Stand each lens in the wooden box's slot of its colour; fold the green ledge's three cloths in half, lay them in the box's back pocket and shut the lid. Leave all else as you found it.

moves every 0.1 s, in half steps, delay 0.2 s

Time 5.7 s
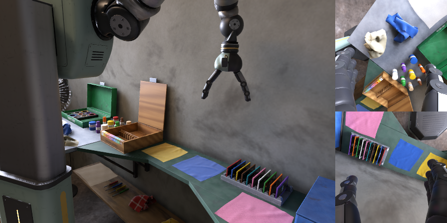C514 R557531442500600500405500532126t500425645i523574647m500574647r477574647e531425378 L354538543500600500506500600126t500576645i523426647m500426647r477426647e290454510

hold
hold
hold
hold
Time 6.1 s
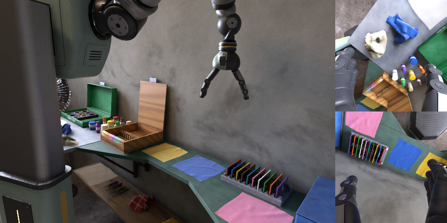C514 R555530442500600500405500532126t500425645i523574647m500574647r477574647e532425379 L352538543500600500506500600126t500576645i523426647m500426647r477426647e290454509

hold
hold
hold
hold
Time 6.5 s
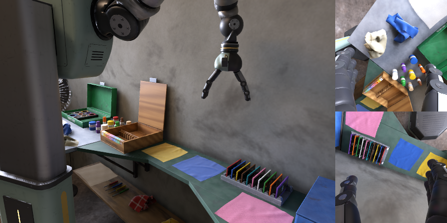C514 R557531442500600500405500532126t500425645i523574647m500574647r477574647e533426379 L353538544500600500506500600126t500576645i523426647m500426647r477426647e290454510

Ri500503499r500503499
Ri500512495r500512495
Ri500518491r500518491
Ri500518490r500518490
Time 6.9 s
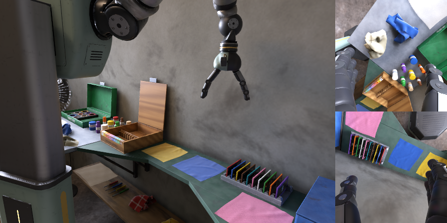C514 R556530442500600500405500532126t500425645i523575646m500574647r477575646e533425379 L353538544500600500506500600126t500576645i523426647m500426647r477426647e290454510

Ri500518487r500518487
Ri500513490r500513490
hold
hold
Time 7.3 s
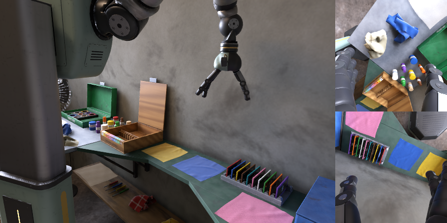C514 R556531442500600500405500532126t500424645i523596634m500574647r477596635e533425379 L353538543500600500506500600126t500576645i523426647m500426647r477426647e290454510

R505506495500494500500t500501500i500501499r500501499
R510512490500488500500t500504500m500496500
R517520486500482500500t500504501m500494502
R525526482500478500500t500511504i500497502m500482505r500497502
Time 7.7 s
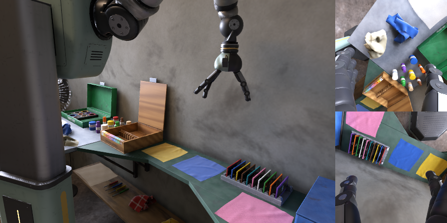C514 R557532441500600500404500529126t500425645i523602630m500574647r477602630e533426379 L353538544500600500506500600126t500576645i523426647m500426647r477426647e290454510

R530534479500472500500t500501500i500500499m500499500r500500499
R534538476500468500500t500504501i500499500m500494501r500499500
R534538476500466500500t500510502i500496503m500486502r500496503
R536538476500464498500t500498498i500502499m500505497r500502499
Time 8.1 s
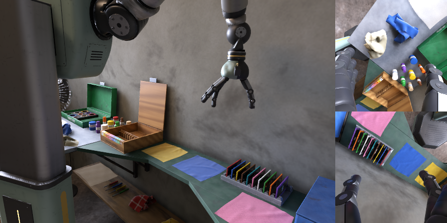C514 R563538438499600500401499510115t500431647i523600631m500564649r477600631e535427380 L353538543500600500506500600126t500576645i523426647m500426647r477426647e290454510

R536538476500466498500t500502500i500501500m500499500r500501500
R533538474500466500500t500494497i500503498m500513496r500503498
R533540474502466500500i500501499r500501499
R534540476502466498500
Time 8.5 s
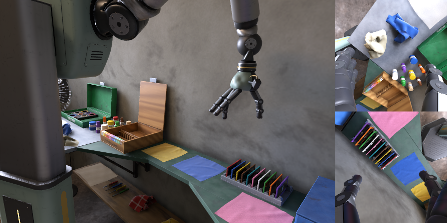C514 R571547433499600500401499483111t500433647i523602630m500562649r477602630e538430383 L353538543500600500506500600126t500576645i523426647m500426647r477426647e290454510

R534540476500466498500
R534538476500466498500
R534538476500466500500t500499500
R534538476500466500500
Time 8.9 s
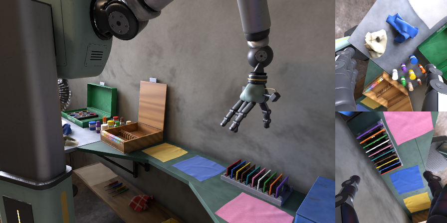C514 R579556428500600500409500458121t500430645i523602629m500569647r477602629e541433385 L353538543500600500506500600126t500576645i523426647m500426647r477426647e290454510

R530540479500466498500t500499500
R527544484500468498500
R526556486500476500500
R523568493502486500500
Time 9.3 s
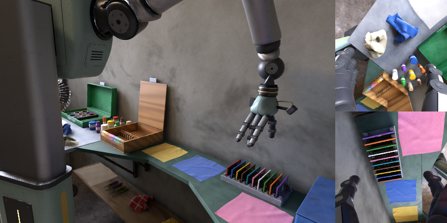C514 R587565423500600500423500436123t500429645i523602629m500569647r477602629e546438389 L353538543500600500506500600126t500576645i523426647m500426647r477426647e290454510

R516570499
R509562502
R503544503500500498500
R501528504
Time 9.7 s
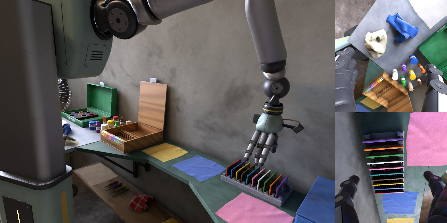C514 R591580422499600500430500429123t500429645i523602629m500569647r477602629e551448393 L353538543500600500506500600126t500576645i523426647m500426647r477426647e290454510

R500512500
hold
hold
hold
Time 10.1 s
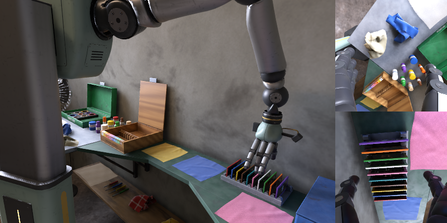C514 R592586423500600500430500429123t500429645i523602629m500569647r477602629e553454395 L353538543500600500506500600126t500576645i523426647m500426647r477426647e290454510

hold
R500504502
R503510503
R505518505
R506524507
R504528507
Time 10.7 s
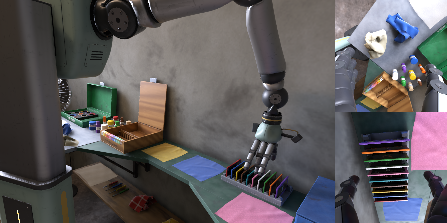C514 R592587423500600500430500429123t500429645i523602629m500569647r477602629e554456395 L353538543500600500506500600126t500576645i523426647m500426647r477426647e290454510

R503530505
R500530502
R500528498
R500520498
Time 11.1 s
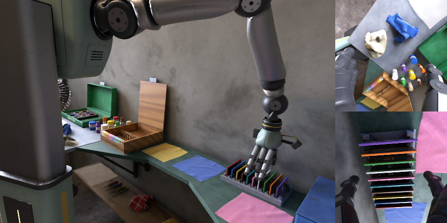C514 R594593425500600500430500429123t500429645i523602629m500569647r477602629e555462397 L353538543500600500506500600126t500576645i523426647m500426647r477426647e290454510

R498512498
R498506498
hold
hold
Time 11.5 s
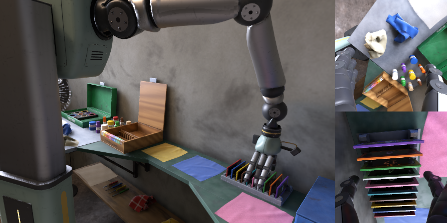C514 R594598425500600500430500429123t500429645i523602629m500569647r477602629e556466398 L353538543500600500506500600126t500576645i523426647m500426647r477426647e290454510

hold
Rt500504500m500496500
Rt500508500m500493500
Rt500511500m500490500
Rt500510500m500489500
Rt500508500m500495500
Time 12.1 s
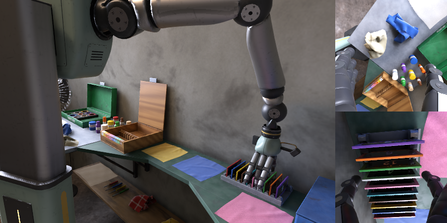C514 R594599425500600500430500429113t500434645i523602629m500564647r477602629e556466398 L353538543500600500506500600126t500576645i523426647m500426647r477426647e290454510

Rt500497501m500498501
Rt500499502i500498502m500492502r500498502
Rt500503502i500494505m500485502r500494505
Rt500507502
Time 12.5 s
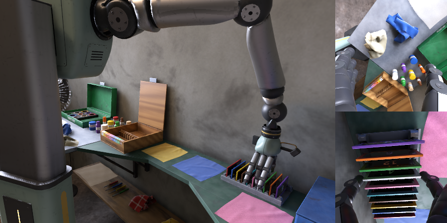C514 R594599425500600500430500429107t500437645i523602629m500561647r477602629e556466398 L353538543500600500506500600126t500576645i523426647m500426647r477426647e290454510

Rt500511501i500494505m500487500r500494505
Ri500494505r500494505
Rt500511501i500493505r500493505
Ri500493505m500486501r500493505
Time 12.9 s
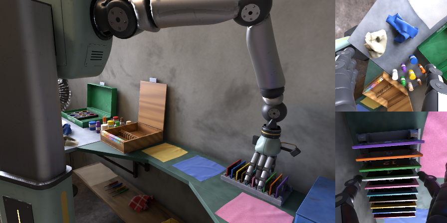C514 R594599425500600500430500429103t500436646i523596634m500557647r477596634e556466398 L353538543500600500506500600126t500576645i523426647m500426647r477426647e290454510

Rt500509501i500493504r500493504
Ri500493504m500485501r500493504
hold
Ri500494503r500494503
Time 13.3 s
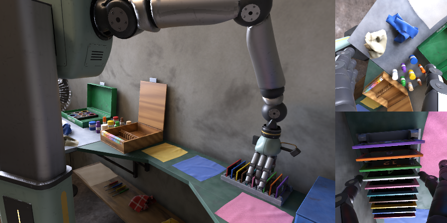C514 R594599425500600500430500429103t500437646i523588640m500558647r477588640e556466398 L353538543500600500506500600126t500576645i523426647m500426647r477426647e290454510

R498490498i500494503r500494503
R498478498
R500470500500502500500i500496502r500496502
R498468500
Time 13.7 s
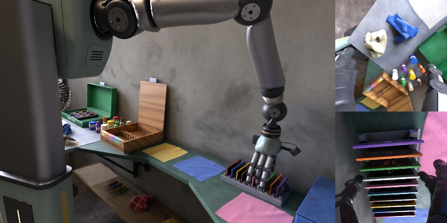C514 R594598425500600500430500429103t500438645i523581644m500558647r477581644e556466398 L353538543500600500506500600126t500576645i523426647m500426647r477426647e290454510

R498468498
R498468498
R498468498
R498466498
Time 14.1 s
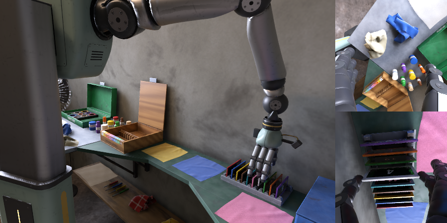C514 R594591425500600500429500429103t500437645i523579645m500558647r477579645e555461397 L353538543500600500506500600126t500576645i523426647m500426647r477426647e290454510

R496454499
R494438501e486462484
R477438515e486466484
R446452536
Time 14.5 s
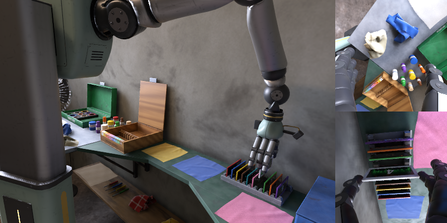C514 R594583425500600500429500429103t500437645i523578645m500558647r477578645e554455395 L353538543500600500506500600126t500576645i523426647m500426647r477426647e290454510

R425472553
R418488558
R420498558
R416500559
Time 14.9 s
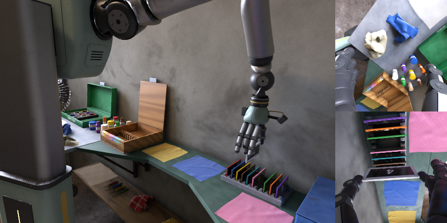C514 R582574434500600500429500430103t500437645i523578645m500558647r477578645e551448392 L353538543500600500506500600126t500576645i523426647m500426647r477426647e290454510

R418498558
R418498558
R418498558
R417498561
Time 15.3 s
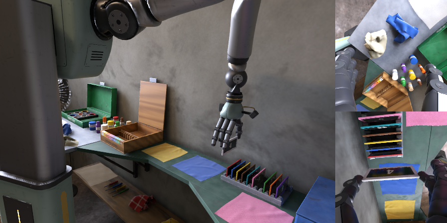C514 R564574447500600500429500430103t500437645i523578645m500558647r477578645e552451394 L353538543500600500506500600126t500576645i523426647m500426647r477426647e290454510

R416498559
R416500557
R416500559
R416498559
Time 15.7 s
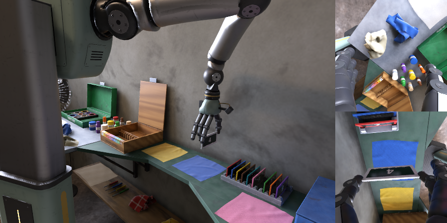C514 R546574461500600500429500430103t500437645i523578645m500558647r477578645e556461398 L353538544500600500506500600126t500576645i523426647m500426647r477426647e290454510

R425498551
R441498541e501570555
R451498531e501548551
R453500530e503526554
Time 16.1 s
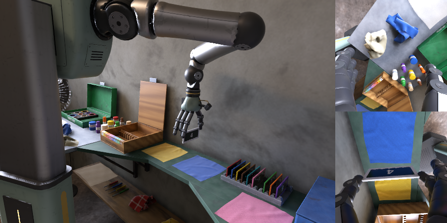C514 R529574473500600500429500429103t500437645i523578645m500558647r477578645e558481409 L353538544500600500506500600126t500576645i523426647m500426647r477426647e290454510

R449500531e502512569
R446498536e502506575
R442498537e499504580
R433498543e495498593
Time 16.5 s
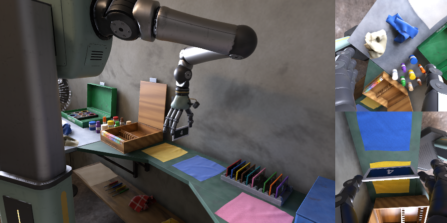C514 R519574480500600500429500429103t500437645i523578645m500558647r477578645e559487421 L353538543500600500506500600126t500576645i523426647m500426647r477426647e290454510

R423498549e485498612
R415498553e475490624
R413498553500500502500e467480622
R413498553e456474620
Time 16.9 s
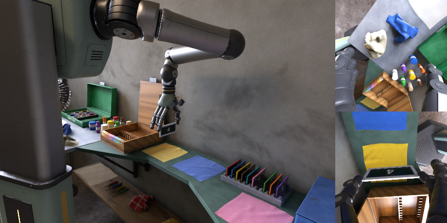C514 R504574491500600499429500429103t500437645i523578645m500558647r477578645e557487442 L353538544500600500506500600126t500576645i523426647m500426647r477426647e290454510

R413498553e446464620
R413498553e437456616
R413496553e429452607
R413496551e419452599
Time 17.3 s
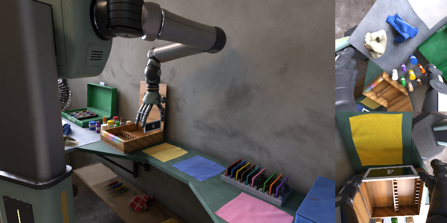C514 R485574503500600500429500430103t500437645i523578645m500558647r477578645e547481469 L352538544500600500506500600126t500576645i523426647m500426647r477426647e290454510

R415498551e416468585
R415498553e419486570
R417498550
R417498550
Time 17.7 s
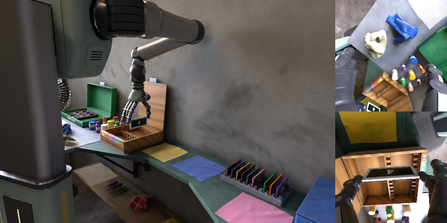C514 R466574515500600500429500430103t500437645i523578645m500558647r477578645e530472491 L352538544500600500506500600126t500576645i523426647m500426647r477426647e290454509

R417500550
R417504550
R419510550
R428518544500500502500
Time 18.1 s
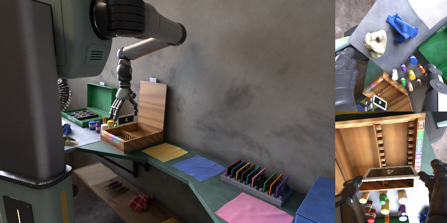C514 R448575527500600499429500430103t500437645i523578645m500558647r477578645e512473503 L352538544500600500506500600126t500576645i523426647m500426647r477426647e290454510

R444522532
R462520522
R475514516
R487506507
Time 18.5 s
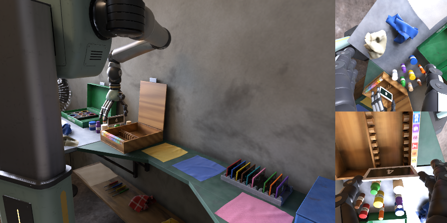C514 R433579537500600499429499430103t500437645i523578645m500558647r477578645e495477509 L352538544500600500506500600126t500576645i523426647m500426647r477426647e290454510

hold
hold
hold
hold
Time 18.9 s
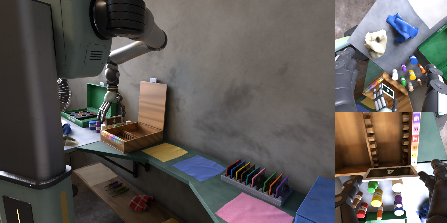C514 R430580539500600499429499430103t500437645i523578645m500558647r477578645e490479510 L352538544500600500506500600126t500576645i523426647m500426647r477426647e290454510

R503498497
hold
R503498497
hold
hold
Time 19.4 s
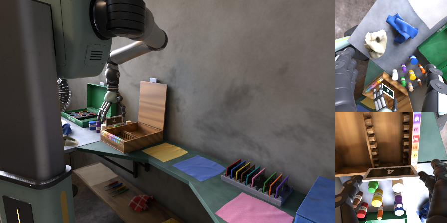C514 R430580539500600500429499430103t500437645i523578645m500558647r477578645e491479510 L352538544500600500506500600126t500576645i523426647m500426647r477426647e290454510

R501500496
R499504496
R499510496500498500500
R498512498
R498512498
R497512497
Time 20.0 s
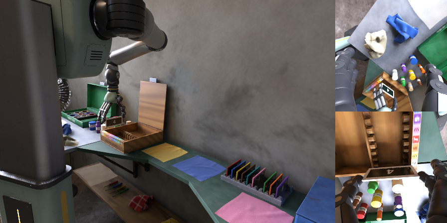C514 R430582538500600500429499429103t500437645i523578645m500558647r477578645e490480510 L352538544500600500506500600126t500576645i523426647m500426647r477426647e290454510

R499510496500498500500
hold
R502500498
hold
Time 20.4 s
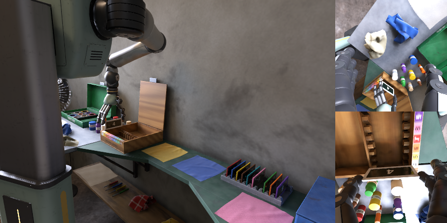C514 R429585539500600499430499428103t500437645i523578645m500558647r477578645e489482510 L352538544500600500506500600126t500576645i523426647m500426647r477426647e290454510

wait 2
R502500498
hold
R502502498
R502506498
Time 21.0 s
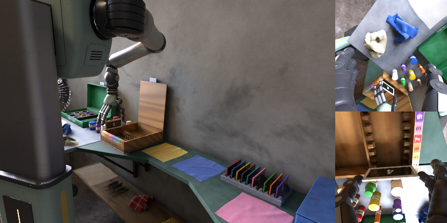C514 R429585539500600499430499428103t500437645i523578645m500558647r477578645e489482510 L352538544500600500506500600126t500576645i523426647m500426647r477426647e290454510

R503508497
R502508498
R502508498e492500502
R501508496
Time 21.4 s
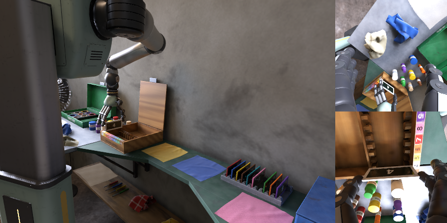C514 R430587539500600499430499428103t500437645i523578645m500558647r477578645e489483510 L352538544500600500506500600126t500576645i523426647m500426647r477426647e290454510

R501508496
R501510496
R502510498
R502508498
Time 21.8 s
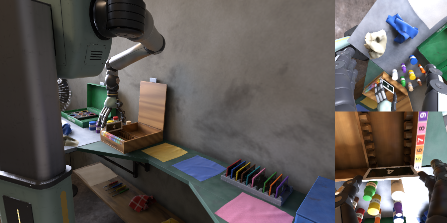C514 R430589539500600499430499428103t500437645i523578645m500558647r477578645e488483510 L352538544500600500506500600126t500576645i523426647m500426647r477426647e290454510

R500508498
R500508498
R502510498
R502510498
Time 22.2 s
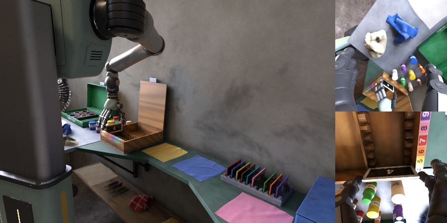C514 R430591539500600499430499428103t500437645i523578645m500558647r477578645e487485509 L352538544500600500506500600126t500576645i523426647m500426647r477426647e290454510

R502508498
R502506498
R502504498
R501502496
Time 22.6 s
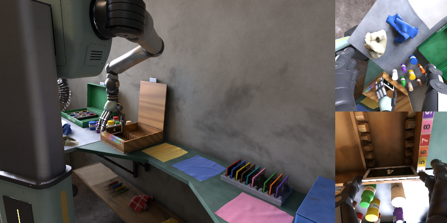C514 R430594539500600499430499428103t500437645i523578645m500558647r477578645e487486509 L352538544500600500506500600126t500576645i523426647m500426647r477426647e290454510

hold
R502500498
hold
R502498498
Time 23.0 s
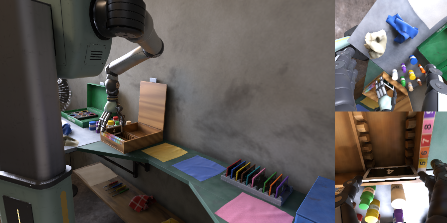C514 R430595539500600499430499428103t500437645i523578645m500558647r477578645e487487509 L352538544500600500506500600126t500576645i523426647m500426647r477426647e290454510

hold
R502498498
R502500498
R502502498
R502504498
R502498498
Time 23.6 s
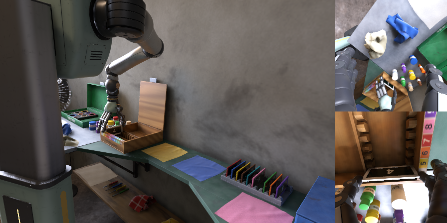C514 R430595539500600499430499428103t500437645i523578645m500558646r477578645e487487509 L352538544500600500506500600126t500576645i523426647m500426647r477426647e290454510

hold
hold
hold
hold
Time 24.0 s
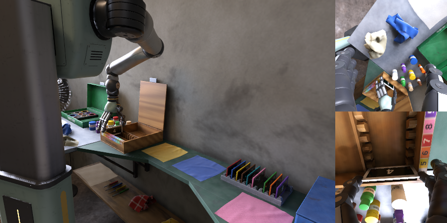C514 R430595539500600499430499428103t500437645i523578645m500558646r477578645e487487509 L352538544500600500506500600126t500576645i523426647m500426647r477426647e290454510

hold
Rt500505501m500491501
R501496496t500501500m500498500
Rt500499500m500501500
hold
Rt500499500m500501500
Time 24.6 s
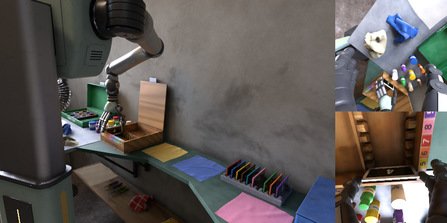C514 R430595538500600499430499428105t500436645i523578645m500558646r477578645e487487509 L352538544500600500506500600126t500576645i523426647m500426647r477426647e290454510

Rt500499500m500501500
Rt500496501m500504500
Rt500492501i500511494m500509500r500511494
Rt500493500i500515491m500509500r500515491
R502498498i500516491r500516491
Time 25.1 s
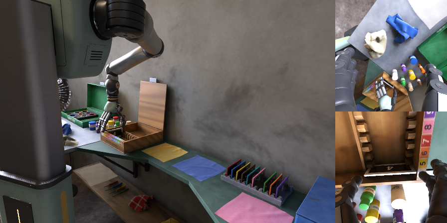C514 R430595538500600499430499428109t500434645i523578645m500561646r477578645e487487509 L352538544500600500506500600126t500576645i523426647m500426647r477426647e290454510

R502490498t500500499i500513491r500513491
R502482498t500501500i500510492r500510492
R502470498i500507494r500507494
R502458498i500505496r500505496
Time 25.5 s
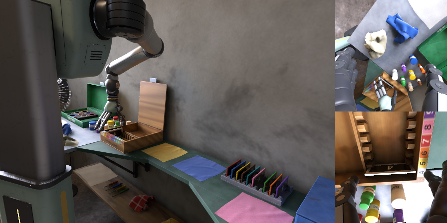C514 R430594539500600499430499428124t500428645i523595636m500570646r477595636e487486509 L352538544500600500506500600126t500576645i523426647m500426647r477426647e290454510

R502456498
R502466498i500501499r500501499
R500480498
hold
